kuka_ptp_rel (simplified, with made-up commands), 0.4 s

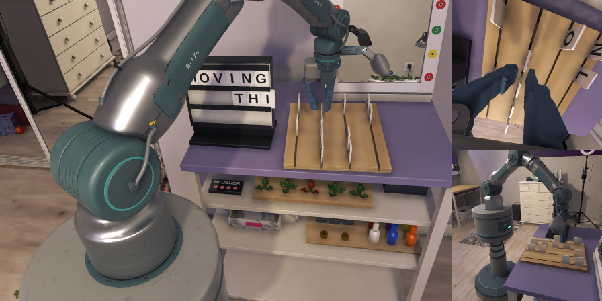R joints 4 53 74 3 49 148, 720 -38 77, 6 4 -100, 45 -89 0, 18. Torso joints 162. Camera -179 -437 638, 60 54 -58, 61 -79 -11

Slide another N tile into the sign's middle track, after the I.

PTP_REL {A1 -0.18, A2 2.26, A3 0.33, A4 0.12, A5 -2.60, A6 -0.01}
